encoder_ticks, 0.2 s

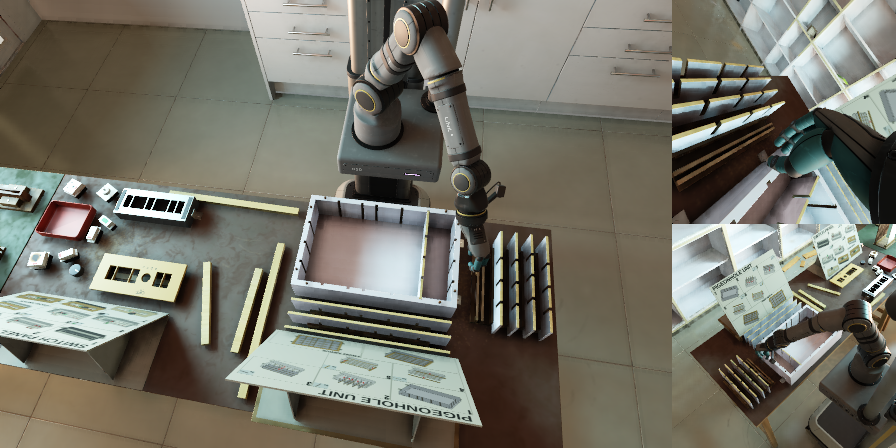R joints -60 19 -23 114 -19 15 37, 440 272 127, -1 -1 -100, 95 32 -1, 14, tips 12 26 104, 18 53 105, 3 53 105. Torso joints 543. Base. Camera 877 96 1079, -45 -15 -88, -17 98 -8
1371,2259,1782,3349,1834,2219,2472,14,12,26,104,18,53,105,3,53,105,543,0,0,2048

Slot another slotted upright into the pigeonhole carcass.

1770,2288,2171,3290,2130,2210,1872,14,13,26,105,18,54,105,3,52,105,543,0,0,2048
